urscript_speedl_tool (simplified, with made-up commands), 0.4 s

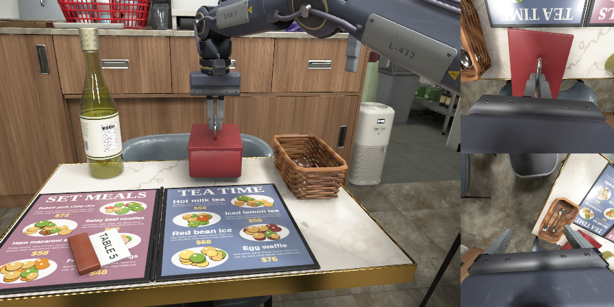R 287 85 708, 0 100 0, -79 0 -61, 110. L -30 240 760, 1 100 -1, -100 0 -4, 8. Camera 1163, 1 38 92, 100 -2 0

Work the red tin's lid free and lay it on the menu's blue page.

right: speedl(in_tool([0.002, 0.000, -0.001, 0.00, 0.00, 0.00]), a=5)
right: rq_move(0)
left: speedl(in_tool([0.004, -0.002, -0.047, 0.00, 0.00, 0.00]), a=5)
left: rq_move(255)
